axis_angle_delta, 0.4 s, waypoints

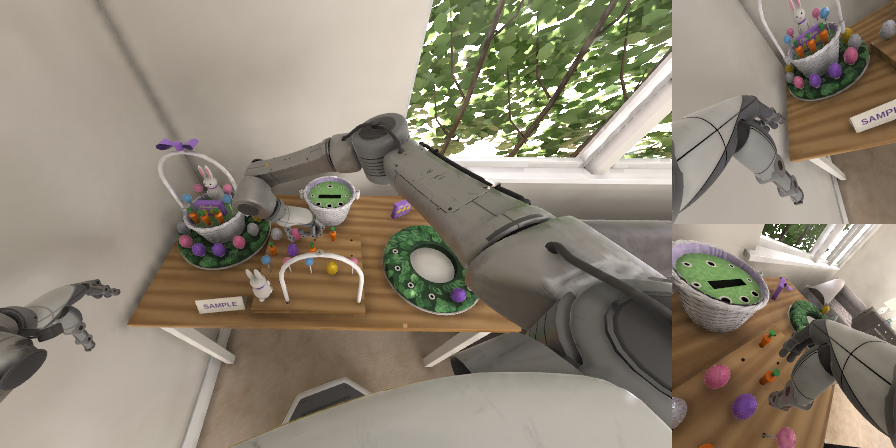R 598 -57 141, -1 -1 -100, -2 -100 1, 59, tips 12 13 134, 25 88 135, 7 88 135, -11 44 71. L 465 442 184, 0 0 -100, -100 0 0, 104, tips 9 10 133, 25 -112 135, 6 -113 135, -11 -113 131. Base. Head -17 49. Camera 130 -20 724, 63 -20 -75, -29 -96 0

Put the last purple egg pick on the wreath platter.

right position: 1.2 4.5 -3.6; rotation: 0.18 -0.46 0.87 1.4; gripper: 6.0; thumb: 0.0 0.0 0.0; index: 0.0 0.0 0.0; middle: 0.0 0.0 0.0; ring: 0.0 0.0 0.0
left position: 0.0 -0.1 0.0; rotation: -0.58 0.75 -0.31 0.3
base: 0.0 0.0 0.0
head: 0.2 0.0
